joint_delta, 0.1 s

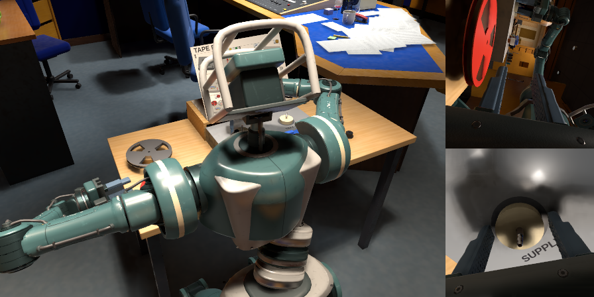R joints 92 44 -91 94 -89 90 74, 496 -218 85, 0 0 -100, -41 -91 0, 68. L joints 56 89 -90 104 5 68 -35, 347 273 108, 14 -99 0, 0 0 100, 32. Torso joints 269. Base. Camera -524 338 838, 74 -34 -59, -43 -90 -2

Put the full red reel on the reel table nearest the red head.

L460454479447508512438500 B500500500
